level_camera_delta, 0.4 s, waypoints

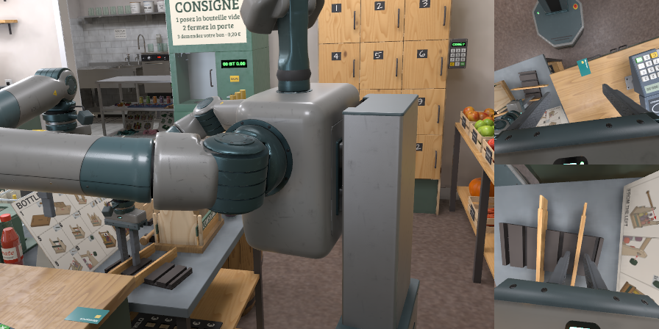R -395 690 1386, 0 100 0, -90 0 45, 34. L -409 364 1040, 0 100 0, -42 0 -91, 128. Base. Camera 724, -1 28 96, 100 5 0

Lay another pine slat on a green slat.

R500500500500500500466 L500500500 B500500500
